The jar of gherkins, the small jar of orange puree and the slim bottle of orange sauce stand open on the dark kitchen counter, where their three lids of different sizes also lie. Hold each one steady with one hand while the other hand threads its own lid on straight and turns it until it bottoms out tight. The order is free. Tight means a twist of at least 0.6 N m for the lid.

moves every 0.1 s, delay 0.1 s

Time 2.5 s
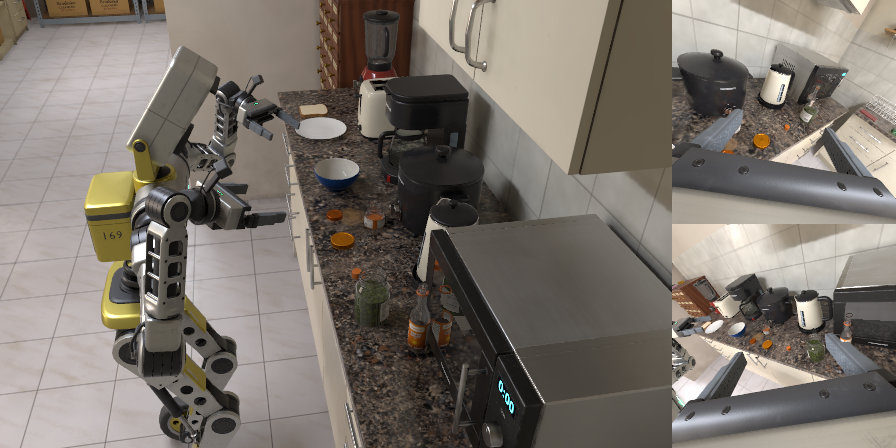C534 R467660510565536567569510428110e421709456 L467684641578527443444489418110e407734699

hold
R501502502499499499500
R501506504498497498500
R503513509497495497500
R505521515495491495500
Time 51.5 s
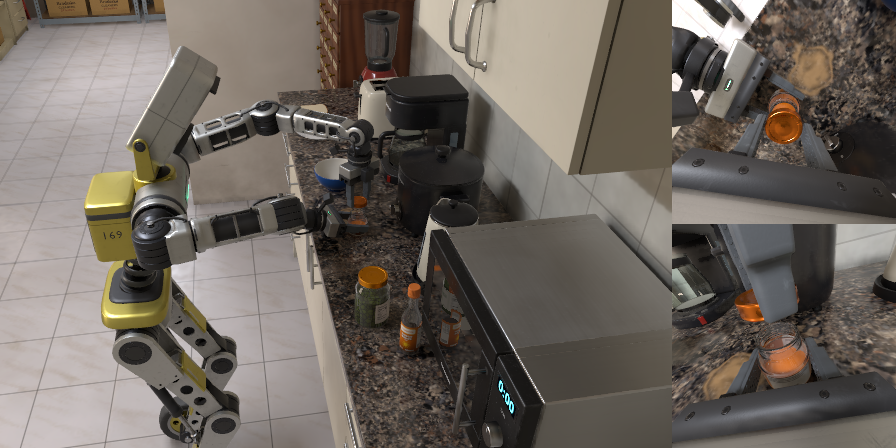C534 R522754634590528533534500406058e472698557 L518736633500600500576500566050e452683663

hold
hold
R500500500 L499503500
L499507501
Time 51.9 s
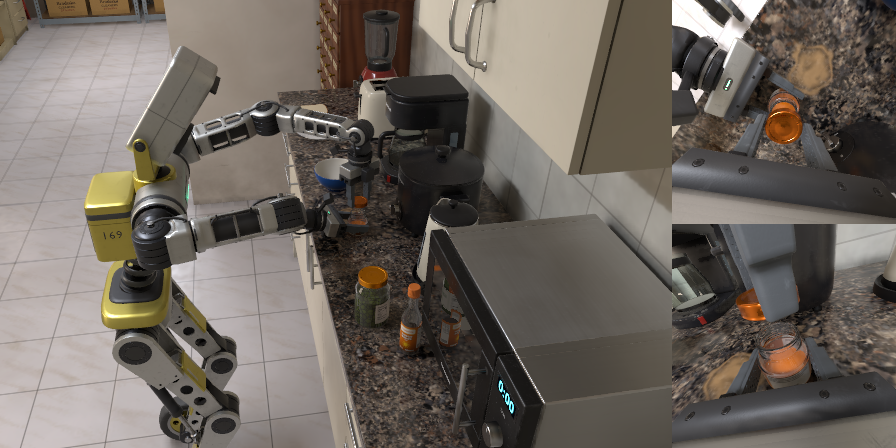C534 R522754634590528533534500406058e472698557 L518736633500600500576500565050e452683663

L498512501
L498516501
L499516500
L500513500
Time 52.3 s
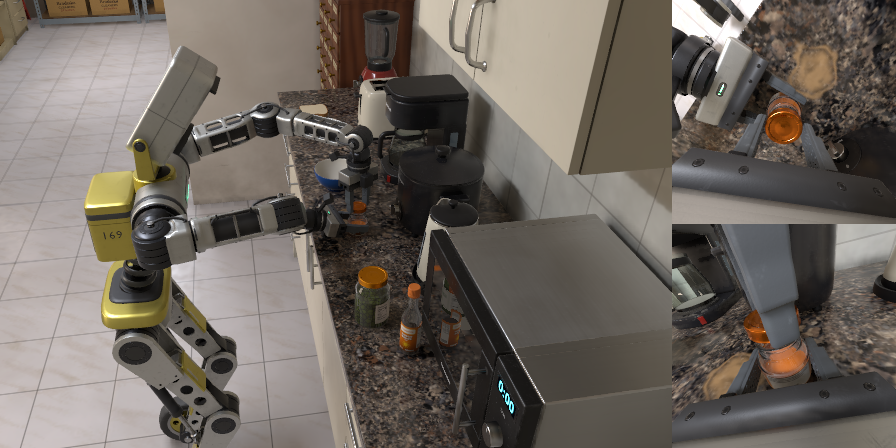C534 R522754634590528533534500406058e472698557 L517742633500600500576500565050e452685664

L500510500
L500507500
L500504500
hold
hold
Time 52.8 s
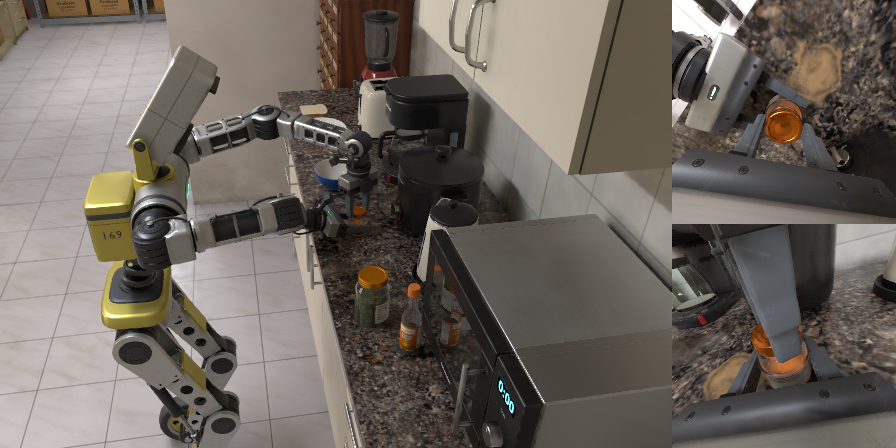C534 R522754634590528533534500406058e472698557 L517745633500600500576500566050e452687664

L500504500501516500500
L500504500501532500500
L500504500500543500500
L500504500500549500500
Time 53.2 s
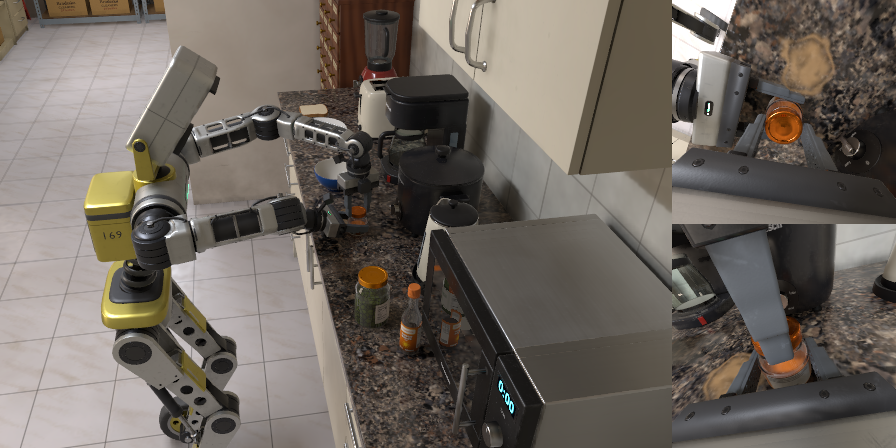C534 R522754634590527533534500406058e472698557 L517745633500600500592500540050e452687664

L500503500500552500500
L499503499501552500500
L499503500500552500500
L499503500500553500500
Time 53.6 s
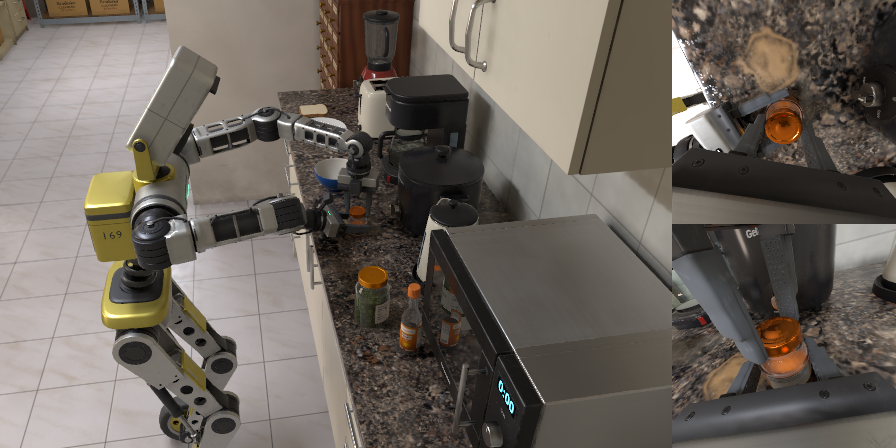C534 R522754634590527533534500406058e472698557 L517745633500600500594500466050e452688664

L499503500500553500500
L499503500500553500500
L499503500500553501500
L499503500500552501500
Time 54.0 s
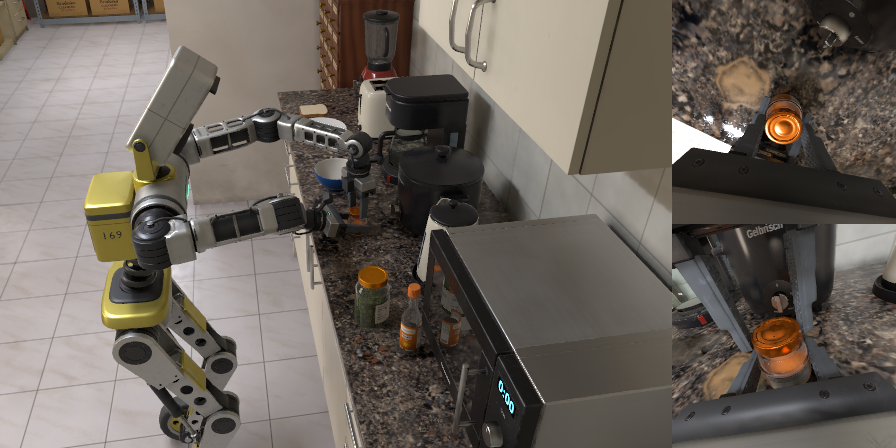C534 R522754634590528533534500406058e472698557 L517745633500600500534500406050e452690665

L499503500500552500500
L499502500500553500500
L499502500500553501500
L499502500500552501500
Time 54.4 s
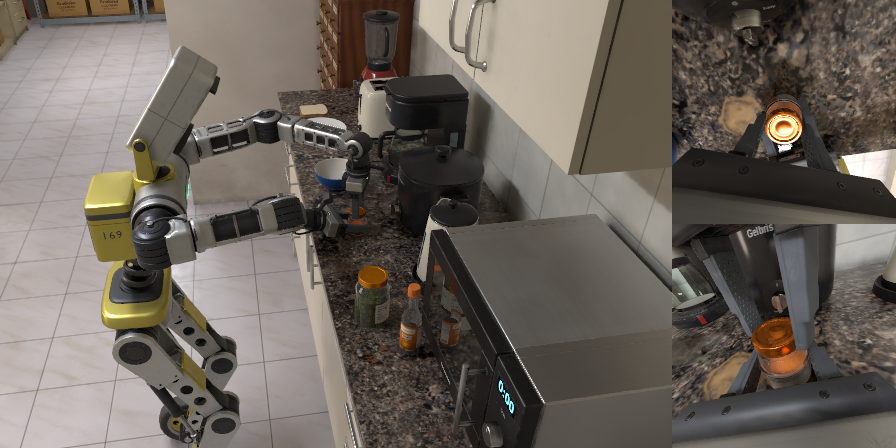C534 R522754634590528533534500406058e472698557 L517745633501600500468500405050e452691665

L499502501500552501500
L499502501500553500500
L499502501500553500500
L499502501500552501500
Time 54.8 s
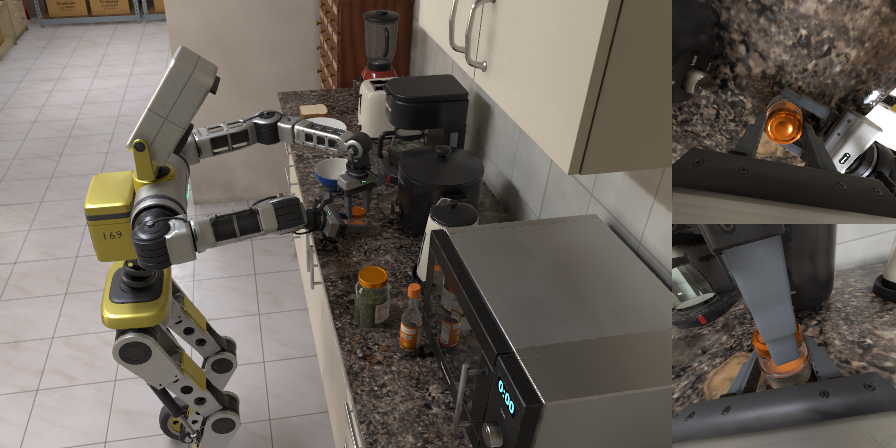C534 R522754634590528533534500406058e472698557 L517745633501600500407501464050e452692665

L500501501500552501500
L500501501500553501500
R501500500 L500501501500552500500
L500501501500551500500
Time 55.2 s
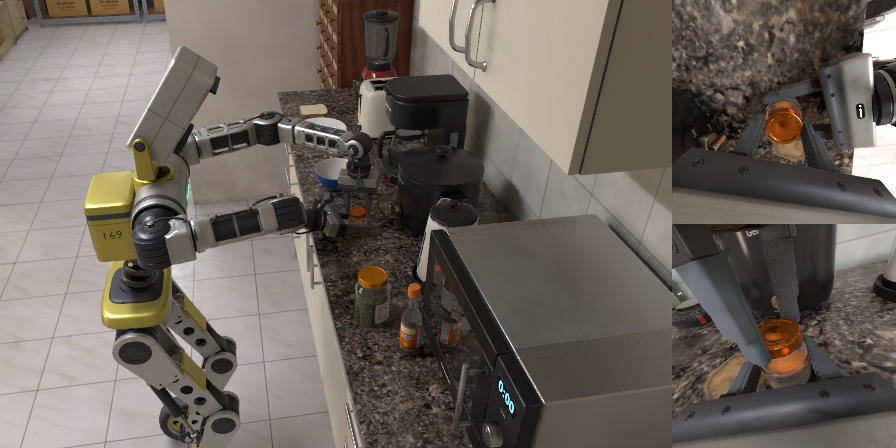C534 R522754634590528533534500406058e472698557 L517745633500600500408501540050e452692665

L500501501500552501500
L500501501500552501500
L499501500500547500500
L498501500501537500500
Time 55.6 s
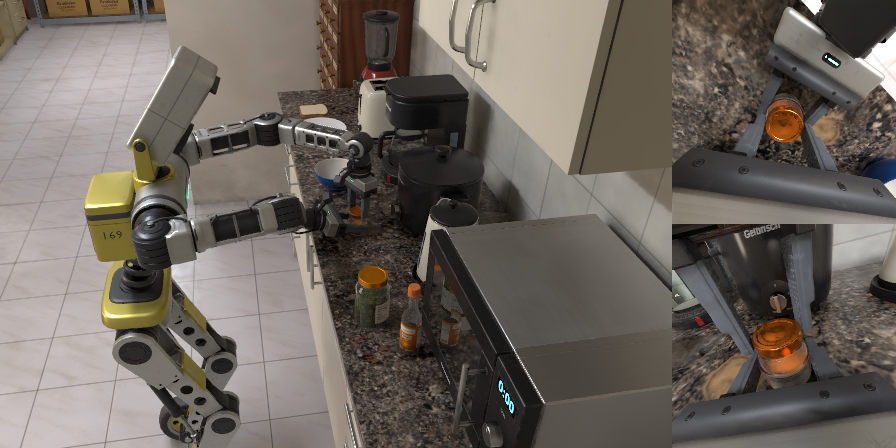C534 R522754634591528530531500405058e471698558 L518745633500600499455501589049e453693665

L498501500501524500500
hold
hold
hold
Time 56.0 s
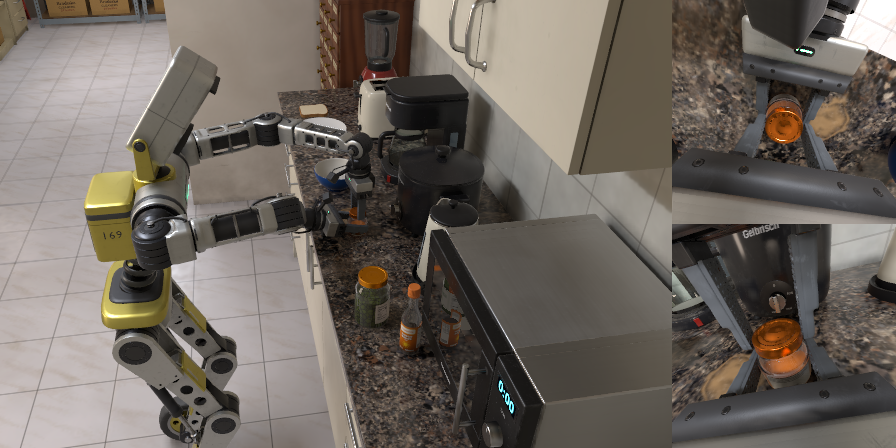C534 R522754634591528530531500405058e471698558 L517746633501600500471500596050e453693665

L499500501500504501517
hold
hold
hold
hold
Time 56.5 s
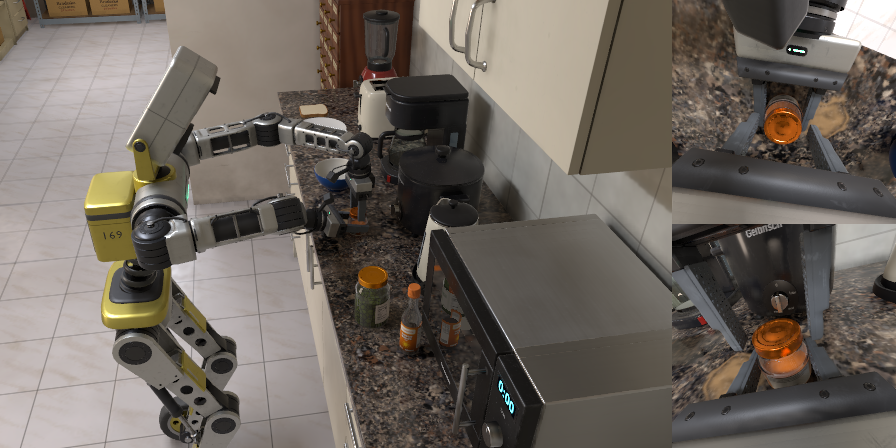C534 R522754634590528533534500406058e472698557 L517746633500600500474500597067e453693665

hold
L500495499
L500489500
L500479500
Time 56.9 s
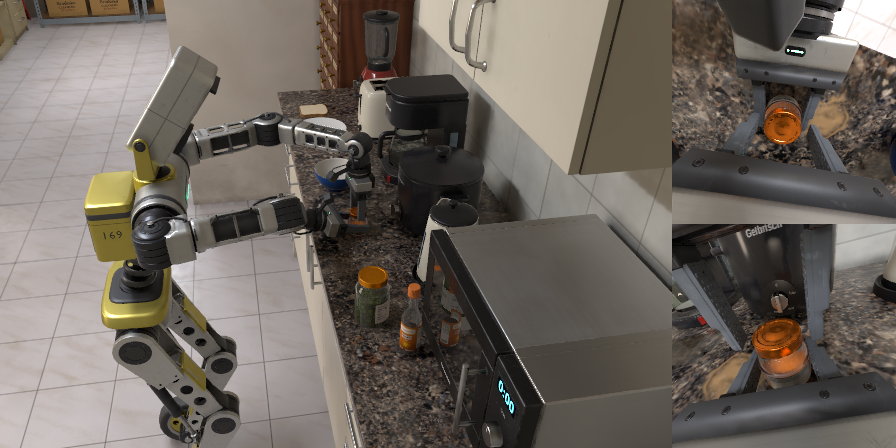C534 R522754634590528533534500406058e472698557 L517744633500600500475500597067e453692665

L500471501500498499503
R500497501e499496502 L500469505499488495500
R503493502e499493502 L499472510497478491503e488485522
R510489506 L498481514494470489500e483489531
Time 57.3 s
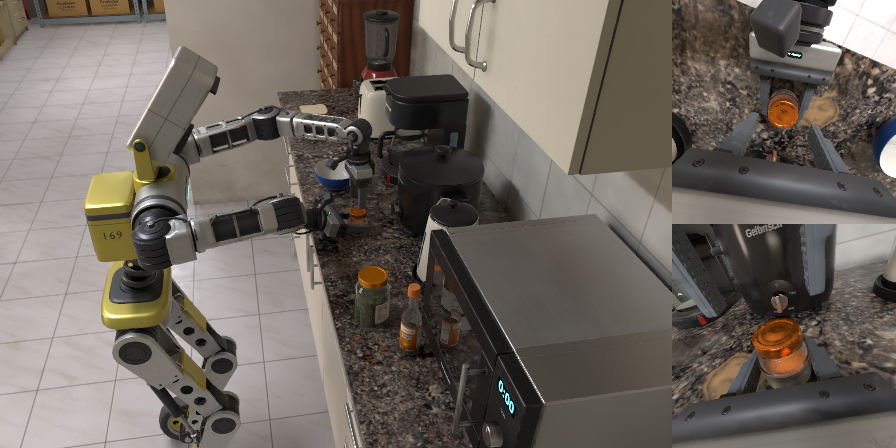C534 R522753635590528533534500406058e471697557 L517733635505600499463503593072e450686669

R516490509 L498489515491465488503e479495535
R519499511 L498495516489464487500
R518506512 L499495517487464487503
R512509507 L499494516485464488500
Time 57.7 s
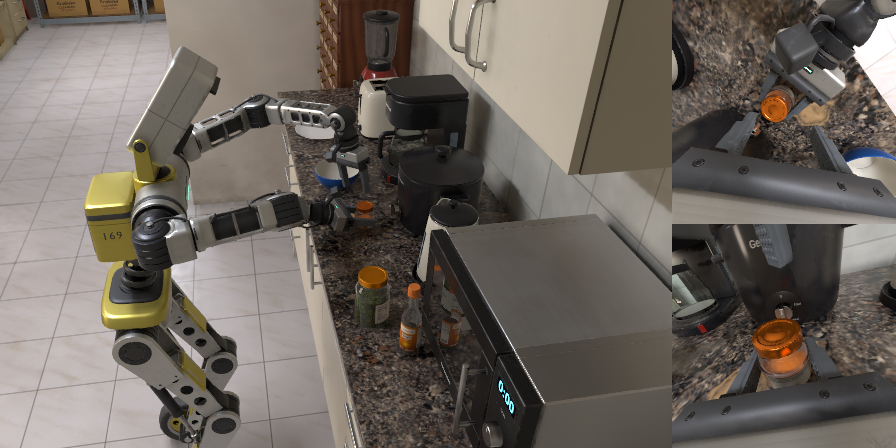C534 R529751639590528533534500406058e470699560 L516728641526596493425524562078e440686684

R505508503 L498495516483465489503
R501505500 L498494516481466489500
L498494516479467490503
R500501500 L498494516478468491500
